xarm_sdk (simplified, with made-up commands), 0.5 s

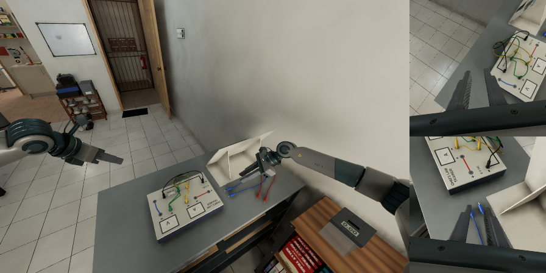R 614 -257 147, 12 60 -79, 98 -19 1, 28. L 597 302 348, 50 -27 -82, -48 -88 0, 28. Base. Camera 143 -9 767, 81 -8 -59, -10 -99 0
right.set_servo_cartesian([613.8, -256.9, 147.3, 179.3, -38.0, 79.5])
right.set_gripper_position(186)
left.set_servo_cartesian([597.3, 302.2, 348.3, 180.0, -34.8, -28.4])
left.set_gripper_position(185)
base.move(0.0, 0.0, 0.0)

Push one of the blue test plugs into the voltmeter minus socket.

right.set_servo_cartesian([649.7, -247.1, 69.2, 179.9, -34.6, 95.2])
left.set_servo_cartesian([597.1, 302.7, 348.3, 180.0, -34.8, -28.4])
base.move(-0.1, 0.2, 0.0)
